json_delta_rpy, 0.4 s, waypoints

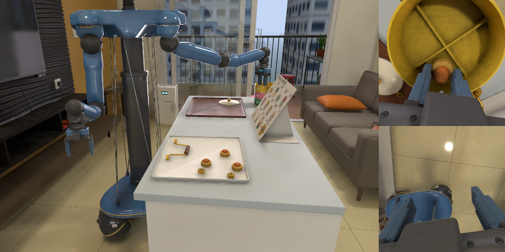R 451 -271 788, 5 0 -100, 0 -100 0, 94. L -55 867 964, 0 1 -100, 89 46 1, 35. Base. Camera 1761 34 1361, -93 16 -34, 17 98 -1

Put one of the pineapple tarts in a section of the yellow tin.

{"right": {"position": {"x": 0.1, "y": -0.2, "z": -0.2}}, "left": {"position": {"x": 0.7, "y": -0.1, "z": -12.6}, "rotation": {"roll": 0.1, "pitch": -0.1, "yaw": 0.0}, "grip": 0.51}}
